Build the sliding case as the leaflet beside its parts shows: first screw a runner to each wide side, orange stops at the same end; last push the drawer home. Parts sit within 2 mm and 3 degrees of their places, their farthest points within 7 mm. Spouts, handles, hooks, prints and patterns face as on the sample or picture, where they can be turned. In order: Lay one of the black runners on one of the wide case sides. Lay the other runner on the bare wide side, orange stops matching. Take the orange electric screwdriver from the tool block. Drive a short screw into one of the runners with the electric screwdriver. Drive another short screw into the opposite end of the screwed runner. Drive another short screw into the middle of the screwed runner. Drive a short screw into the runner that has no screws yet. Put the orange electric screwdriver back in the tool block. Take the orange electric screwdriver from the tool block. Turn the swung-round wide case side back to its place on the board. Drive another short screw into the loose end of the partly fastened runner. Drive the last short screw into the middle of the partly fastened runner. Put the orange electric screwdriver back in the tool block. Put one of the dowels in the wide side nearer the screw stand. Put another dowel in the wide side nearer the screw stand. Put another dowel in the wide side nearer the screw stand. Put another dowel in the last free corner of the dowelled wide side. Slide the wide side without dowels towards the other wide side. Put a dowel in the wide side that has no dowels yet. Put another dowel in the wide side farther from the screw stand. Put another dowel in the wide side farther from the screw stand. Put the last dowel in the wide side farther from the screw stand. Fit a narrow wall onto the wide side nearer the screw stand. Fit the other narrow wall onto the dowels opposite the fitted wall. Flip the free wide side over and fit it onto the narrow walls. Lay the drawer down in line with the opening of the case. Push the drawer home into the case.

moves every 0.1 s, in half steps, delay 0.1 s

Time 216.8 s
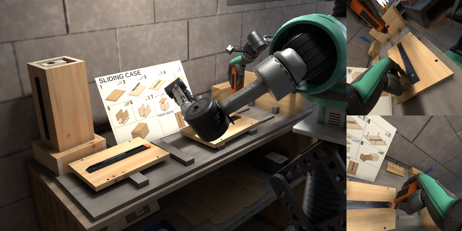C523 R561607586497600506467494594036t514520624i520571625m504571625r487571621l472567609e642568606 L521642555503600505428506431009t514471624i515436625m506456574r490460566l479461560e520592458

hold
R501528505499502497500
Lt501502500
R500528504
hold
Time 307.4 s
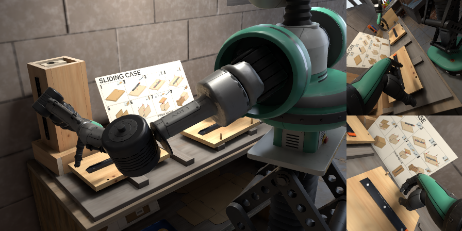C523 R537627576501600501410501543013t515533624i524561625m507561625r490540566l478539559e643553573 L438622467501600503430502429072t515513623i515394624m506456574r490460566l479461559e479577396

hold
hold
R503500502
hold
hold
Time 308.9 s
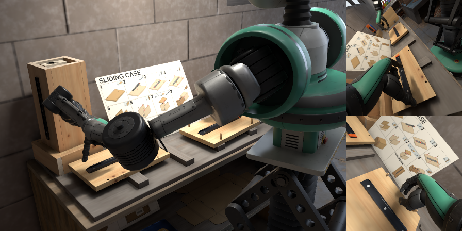C523 R537627576500600500410500543013t515533624i524561625m507561625r490540566l478539559e641553572 L441626483501600502427502431072t515513623i515394624m506456574r490460566l479461559e477581405

L515528578500504503500
L512532560502504501500
L507536533
L503534512
L500522500
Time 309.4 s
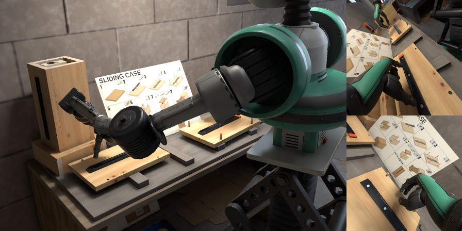C523 R537627576500600500410500543013t515533624i524561625m507561625r490540566l478539559e641553572 L445633499501600501425502434072t515513623i515394624m506456574r490460566l479461559e477583421

hold
hold
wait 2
L500508500501500498500
L500518500
L500524500501500498500
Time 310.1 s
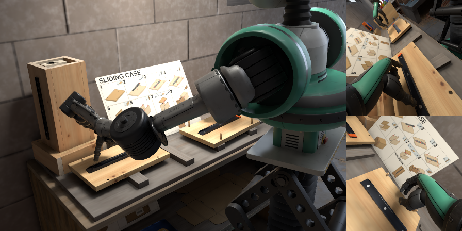C523 R537627576500600500410500543013t515533624i524561625m507561625r490540566l478539559e641553572 L445637499501600502425502433072t515513623i515394624m506456574r490460566l479461559e477585422

L500524500501500498500
L500520500
L501516498
L510508490
L522504479500498500500e502506458
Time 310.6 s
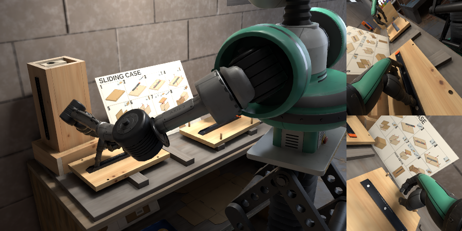C523 R537627576500600500410500543013t515533624i524561625m507561625r490540566l478539559e641553572 L445642499502600503426504433073t515513623i515394624m506456574r490460566l479461559e478586423

L532506472501496498500t502498501
L539504469501496498500t503498501
L546504480
L549506495t504497501
L550506511500502497500i502500500
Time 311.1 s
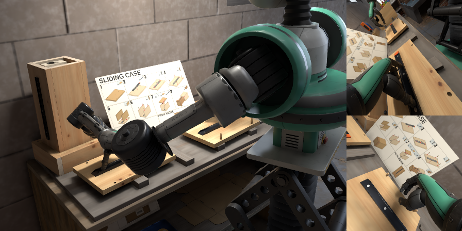C523 R537627576500600500410500543013t515533624i524561625m507561625r490540566l478539559e641553572 L452642494501600503427503432074t513514622i514394624m506456574r490460566l479461559e480588411

L545504520500504497500t504494502
L546504526500506497500
L545504527t502492502
L545504527501504498500t501492502
L542504528501504498500t500492503i500499500
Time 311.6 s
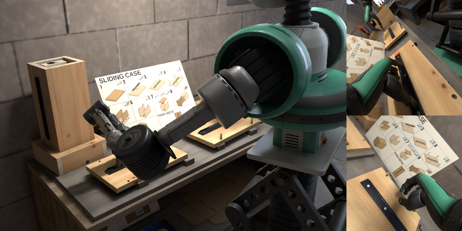C523 R537627576500600500410500543013t515533624i524561625m507561625r490540566l478539559e641553572 L463642498501600502425503434075t517515622i516395624m506456574r490460566l479461559e481591411

L536506523501504498500t499493502
L526506518501504498500t499492502
L517504511t499491502
L509504505t499492502
Lt499494501
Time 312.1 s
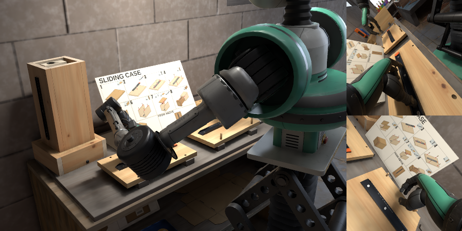C523 R538627576500600500410500543013t515533624i524561625m507561625r490540566l478539559e641553572 L470642503501600503423502436074t516514622i516394624m506456574r490460566l479461559e482592413

Li500501500
hold
hold
hold
Lt499496500
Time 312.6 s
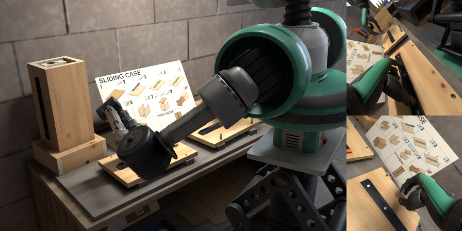C523 R538627576500600500410500543013t515533624i524561625m507561625r490540566l478539559e641553572 L470642504501600502423502436071t516512623i516395624m506456574r490460566l479461559e482592413

hold
hold
Lt499496501
hold
hold
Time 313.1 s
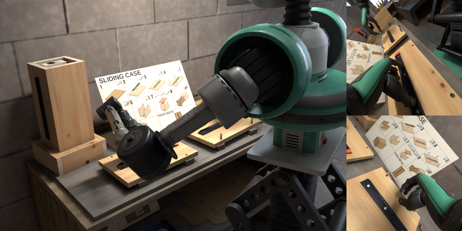C523 R538627576500600500410500543013t515533624i524561625m507561625r490540566l478539559e641553572 L471642504501600502423502436071t515511622i516395623m506456574r490460566l479461559e482592413

hold
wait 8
L500490497501500498500
L498474499500500500500
L497452500t500500501e486480495
L500442500t500504500
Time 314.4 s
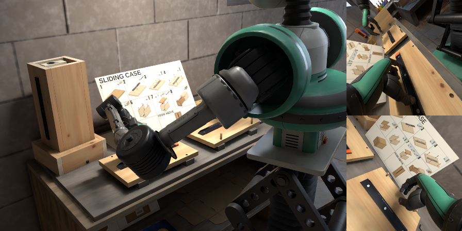C523 R537627576500600500410500543013t515533624i524561625m507561625r490540566l478539559e641553572 L470640503501600502423502436068t515508623i516395623m506456574r490460566l479461559e482591413

L501442498
L503450500
L500470500
hold
hold
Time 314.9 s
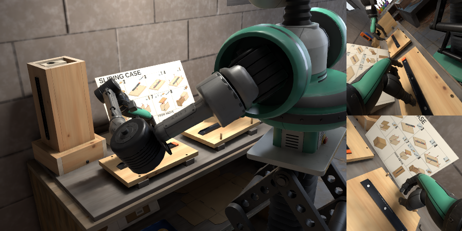C523 R538627576500600500410500543013t515533624i524561625m507561625r490540566l478539559e641553572 L471627504501600503423502436072t514512623i516395624m506456574r490460566l479461559e479587412

hold
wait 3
L500498500
L500496500500496500500
L498490499501492498500e506508495
L494484495501488498500e512516491
